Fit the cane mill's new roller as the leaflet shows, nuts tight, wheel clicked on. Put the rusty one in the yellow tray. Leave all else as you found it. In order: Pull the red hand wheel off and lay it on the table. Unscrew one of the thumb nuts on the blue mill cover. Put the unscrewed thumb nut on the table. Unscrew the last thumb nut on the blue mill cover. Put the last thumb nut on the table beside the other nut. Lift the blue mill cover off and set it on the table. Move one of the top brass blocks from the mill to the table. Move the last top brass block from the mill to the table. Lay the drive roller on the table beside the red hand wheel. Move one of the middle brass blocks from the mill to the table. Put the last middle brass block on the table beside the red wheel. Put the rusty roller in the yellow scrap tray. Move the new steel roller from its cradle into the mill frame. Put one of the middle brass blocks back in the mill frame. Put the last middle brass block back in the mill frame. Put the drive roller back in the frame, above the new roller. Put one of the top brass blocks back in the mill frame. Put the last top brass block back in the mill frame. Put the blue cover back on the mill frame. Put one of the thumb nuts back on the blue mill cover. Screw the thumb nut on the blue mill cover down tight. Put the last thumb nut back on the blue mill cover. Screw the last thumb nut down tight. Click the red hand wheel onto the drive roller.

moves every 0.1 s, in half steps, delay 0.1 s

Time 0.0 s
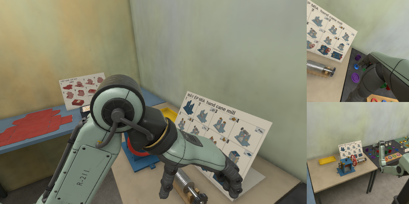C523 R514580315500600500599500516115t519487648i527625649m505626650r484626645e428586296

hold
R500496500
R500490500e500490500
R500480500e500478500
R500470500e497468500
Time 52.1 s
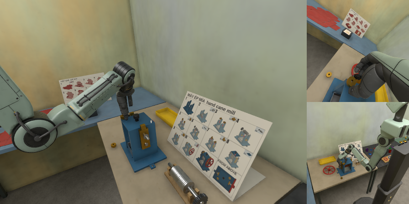C523 R455589433500600500472500596049t519518649i530585650m508586650r487548580e407556349

R483498525t499511499
R473500515t502511499
R469500505t505510499
R468500492t508507500
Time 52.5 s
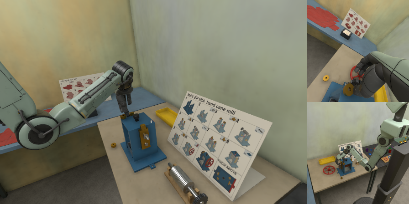C523 R452589438501600500472500596039t510528648i530585650m508586650r487548580e408556351

R471502481t509502500
R478502471t509497501
R489504466t509491502
R505504468t506488503
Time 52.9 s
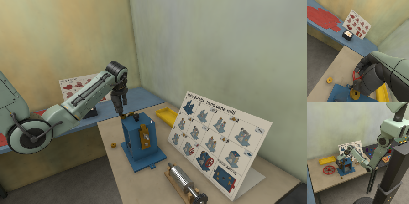C523 R447588435501600500472500596027t520539646i530585650m508586650r487548580e404557348

R517504472t503485503
R526504481t498485503
R531502492t495487502
R530500505t494492501
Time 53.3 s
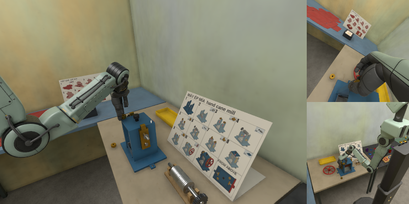C523 R450589430500600500472500596042t528525649i530585650m508586650r487548580e403557346

R525500515t493498500
R517500523t493502499
R504500527t494505499
R493498527t496508499
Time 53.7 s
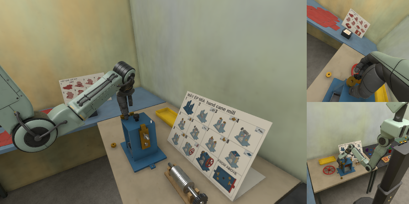C523 R455589433500600500472500596048t519518649i530585650m508586650r487548580e407556349

R483498522t500509499
R476500515t503510499
R469500505t506510500
R466500494t509509500
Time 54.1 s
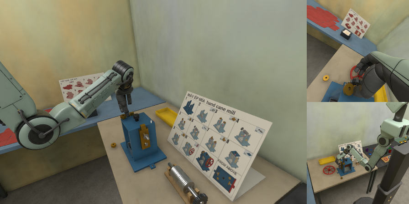C523 R452588438501600500472500596042t510525648i530585650m508586650r487548580e408556351

R468502481
R476504470t511499501
R491504465t511492502
R506504466t508488503
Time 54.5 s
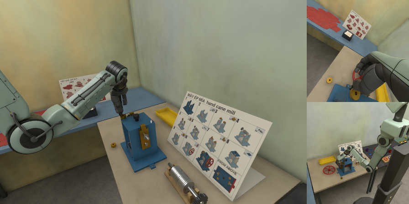C523 R447588435501600500472500596027t520539646i530585650m508586650r487548580e404557348

R517504472t503486503
R526504481t497486502
R528502492t496489501
R528500506t495493500
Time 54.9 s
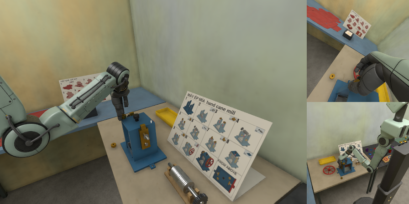C523 R450589430500600500472500596042t528525649i530585650m508586650r487548580e403557346

R525500515t494498500
R517500523t493503499
R507500527t493506499
R494498528t494510499
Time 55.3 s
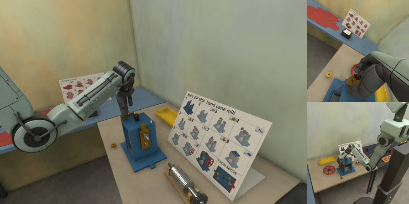C523 R455589433500600500472500596050t521516649i530585650m508586650r487548580e407556349

R483498525t497512499
R474500517t501512499
R469500505t505511499
R466500494t508508500
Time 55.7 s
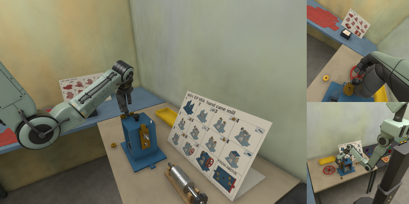C523 R452588438501600500472500596040t510527648i530585650m508586650r487548580e408556351

R469502480t509504500
R479504470t509498501
R489504466t509492502
R503504466t507488503
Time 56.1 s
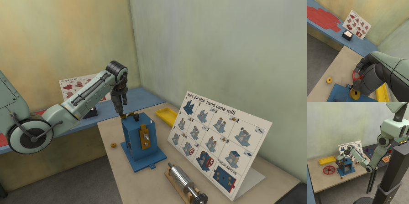C523 R447588435501600500472500596026t519540646i530585650m508586650r487548580e404557348

R517504469t503485503
R530504468t498484503
R534502469t495486502
R523502481
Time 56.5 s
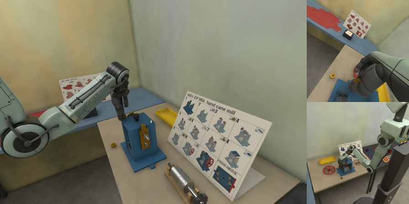C523 R451588428500600500472500596041t526525649i530585650m508586650r487548580e403557346

Rt496501500
R499500499t497505499
hold
R501500501
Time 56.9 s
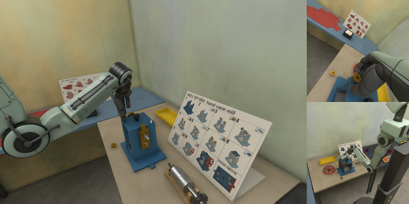C523 R453588427500600500472500596042t520525649i530585650m508586650r487548580e404557345

R510498519t499502500
R516496534
R511498540
R498500535
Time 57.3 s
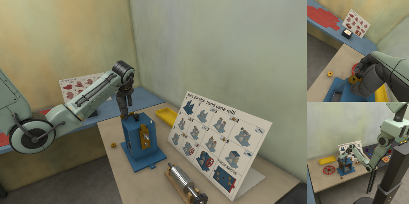C523 R455588431500600500472501596042t519524649i530585650m508586650r487548580e407556348

R488498531
R480500525t503507499
R471500517t506508499
R466500505t508508500
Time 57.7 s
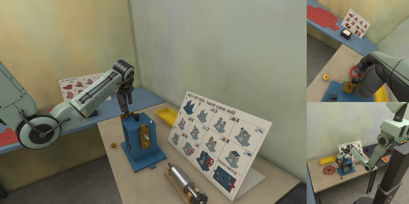C523 R453588437500600500472500596042t513524648i530585650m508586650r487548580e409556352

R466500491t511505500
R471502478t511500501
R479502470t509495501
R492502469t505492502
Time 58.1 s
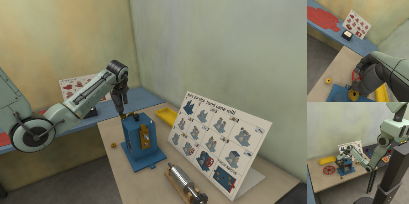C523 R447587436501600500472500596031t522536647i530585650m508586650r487548580e405556349

R506504469t502491502
R517502475t498491501
R524500485t496493501
R528500495t495494500
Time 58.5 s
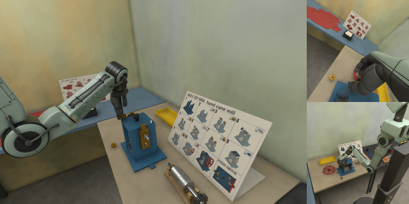C523 R448588430500600500472500596039t527528649i530585650m508586650r487548580e403557346

R528500506t494496500
R525500517t493500500
R518500524t492504500
R507500530t492508499
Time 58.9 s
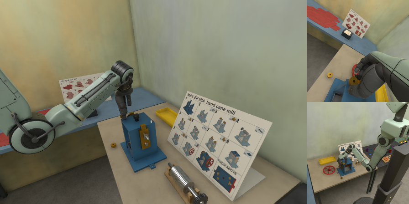C523 R454588432500600500473500596049t523518650i530585650m508586650r487548580e406556348

R493498530t495510499
R483498525t499510499
R473500515t503508499
R470500504t505505499
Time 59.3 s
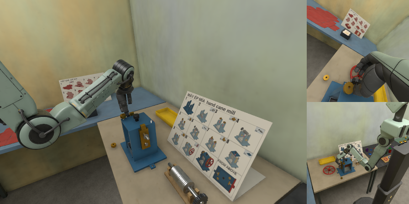C523 R453588438500600500472501596039t514527648i530585650m508586650r487548580e408556351

R470500493t506502500
R473502481t507497501
R479502473t506494502
R486502469t504491502
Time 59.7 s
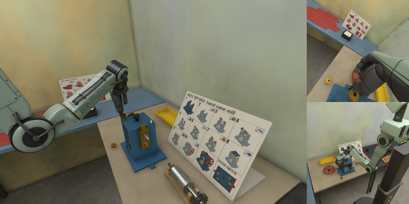C523 R447587436501600500472500596031t520536647i530585650m508586650r487548580e405557349

R488502476t501490502
R488502484t499492501
R503500480t498498500
R520500472
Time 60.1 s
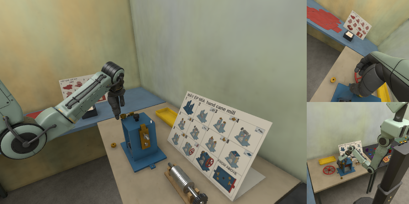C523 R444588431500600500472500596041t522525649i530585650m508586650r487548580e401557345

R537500475t498502500
R543500484
R528500495500500500500
hold
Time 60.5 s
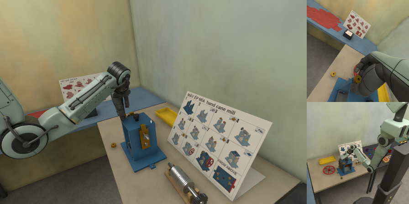C523 R452588426500600500472500596040t520527649i530585650m508586650r487548580e403557345

R500500500
hold
R500500500500506500500t500502500i500498500m500497500
R501500499500534500500t500506500i500495500m500494500
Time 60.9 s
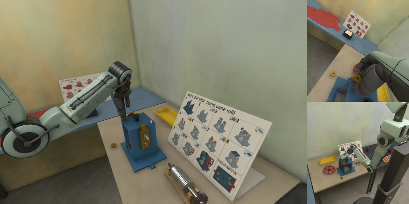C523 R452588427500600500473500596039t520527649i530585650m508586650r487548580e404557345

R501500499500562500500
R499498499500572500500t500505500i500495500m500494500
R497496500500568500500t500505500i500495500m500494500
R497498500500564497500t500505500i500495500m500494500
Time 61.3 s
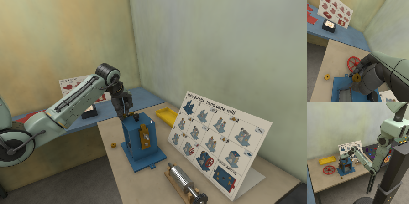C523 R452588426499600500517501599027t520533649i530579650m508578650r487548580e396558339

R500500500500556497500t499500500i500495500m500499500
R500500500501530499500t500503499i500499500m500497499
Rt501510497i500496498m500494497r500500498
Rt502515496i499495498m500492497r500500496
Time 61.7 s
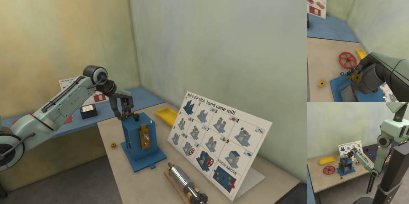C523 R452587426500600500547500588023t519534649i531576650m508577651r487548580e391558334

R500500500500500500500t502513497m500493497
Rr500500496
R500500500500492500500r500500497
R500500500500468500500r500500497
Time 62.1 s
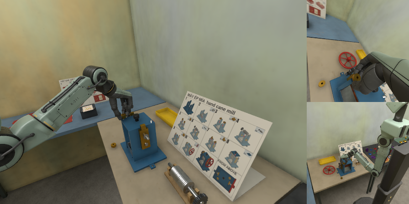C523 R452588426500600500546500589022t520536649i531576650m508576650r487548575e391558334

R500500500500448500500r500501497
R500500500500436500500
R499500501499428501500t499512497i499493498r500501497
R499498501499432501500
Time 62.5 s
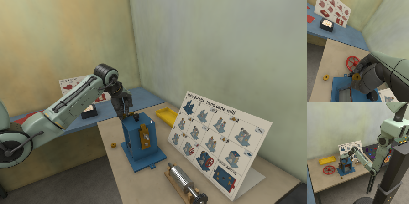C523 R453588426501600500507500600020t523537649i531577650m508574649r487549571e395558338

R496498501500448500500t496513496i499492498r500501497
R494496500500460500500t494515495i499491497m500496498
R493492498499468501500t492516495r500501498
R492484500500474503500t491515495i499490497r500502499
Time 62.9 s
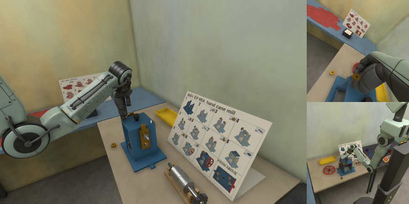C523 R453588426501600500470500595019t526537649i531577650m507573649r487550568e404557345

R499476501500482500500t492515495i499492498m501493498
R503474500500490500500
R503488500t499515495i499497499m500490496
Rt501510497i500499500m500491496
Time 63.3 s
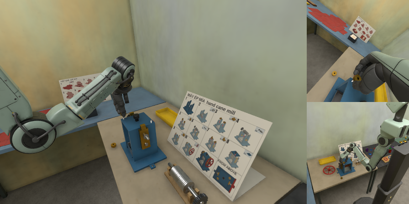C523 R452584426501600501459500591019t517537648i530573649m508578651r487552567e408556348

Ri500500501
Ri500499500
R497488500500502500500
R494468503500508500500
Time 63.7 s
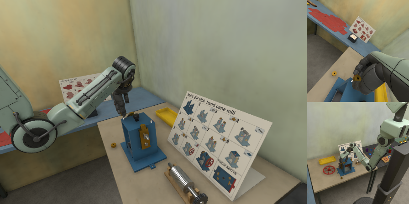C523 R452583426500600500460500591020t518537648i531574650m509577651r487552567e408556349

R483470514500518500500
R460504531500528500500t502512497m499490496
R441542540500532500500t502514496i499497499m499489496
R436564543500530500500t502516496i499496499
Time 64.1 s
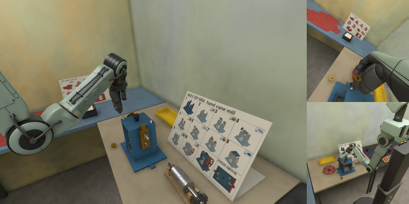C523 R446582431500600500475500597020t519537648i531574649m508577650r487552567e405557347

R436576543500528500500
R437580542501528499500
R439582540503528500500
R440584539503528500500
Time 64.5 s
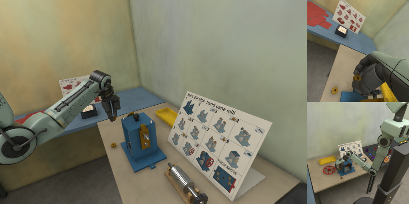C523 R433598441500600499496501600019t519537648i530574649m508577651r487552567e395558340

R447588535501528499500
R457596528503528497500
R470602518504528499500
R484600510503526500500
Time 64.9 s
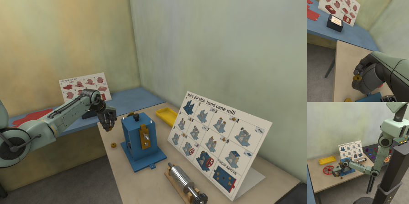C523 R422618448500600499518501598019t520537648i530574649m508577651r487552567e393558337

R493586504503522500500
R496562501501512499500
R499538499501506499500
R499516499
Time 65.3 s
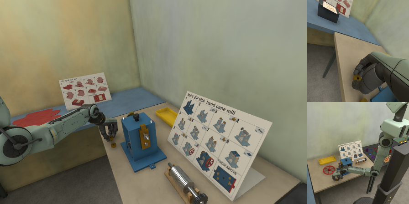C523 R421634449500600499530501595019t520537648i530574649m508577651r487552567e393558338

hold
hold
R501500501
hold
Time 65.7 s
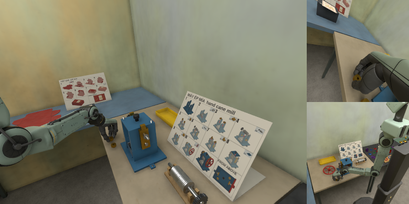C523 R421635449501600500531500595019t520537649i530573649m508577650r487552567e393558338

hold
hold
Rt501514496i500497499
R499502499t500506498i500498499m500495498
Rt500499500i499500500m500500501
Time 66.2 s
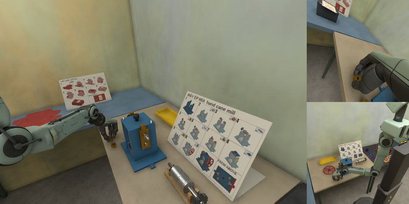C523 R421635449500600500531500595019t520537649i530574649m508577650r487552567e393558338

Ri500501500m500501500
Rm500501500
Rt500500499i500502500m500501499
Rt500499500i500502500m500502500
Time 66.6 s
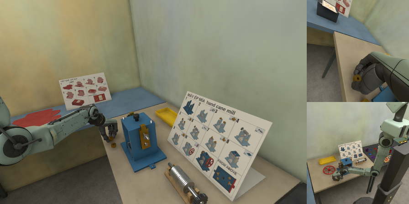C523 R420635449500600500531500595024t520535648i530575649m508579650r487552567e393558338

Rt500494500i500506500m500506500r500499502
Rt500491500i500509500m500509499r500498506
Rt500491500i500510500
Rr500499506
Rm500501500r500499506
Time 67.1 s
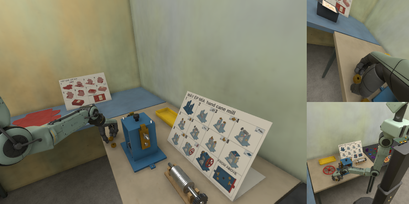C523 R420635449500600500531500595042t520526648i530585649m508588649r487550573e393558338

Rr500499505
R501484499r500499504
R501460499
R503432497
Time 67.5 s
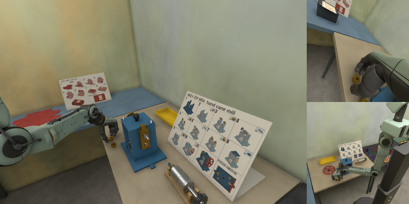C523 R421632449501600500531500595044t519524649i530587649m508588650r487549579e393558338

R504410496
R511400492
R521398488
R534404481
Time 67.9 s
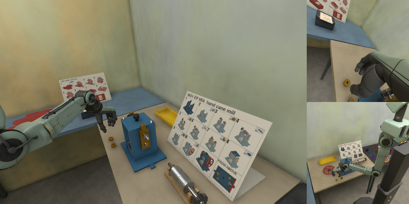C523 R422613447501600500531499595044t519524649i530587649m508588650r487549580e392558335

R548412472
R563424464499502501500
R573438457
R580446453
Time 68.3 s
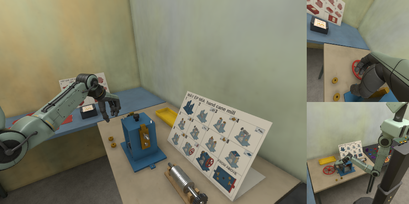C523 R434594441500600501532499595044t519524649i530587649m508588650r487549580e392558335

R583448453
R584450452
R584450452
R583452450
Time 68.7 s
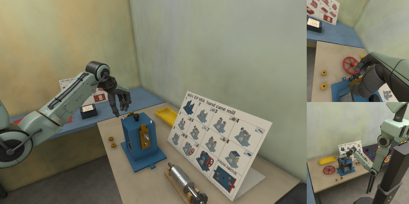C523 R452583430500600501532499595044t519524649i530587649m508588650r487549580e395558338

R584454452
R571472459
R551498470497502500500
R529508483
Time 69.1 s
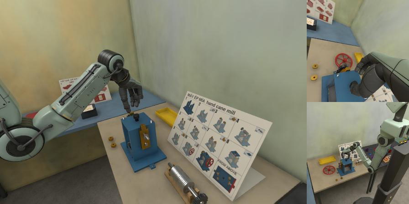C523 R468576421500600501532500595044t519524649i530587649m508588650r487549580e402558343

R510504496
hold
hold
R500518500
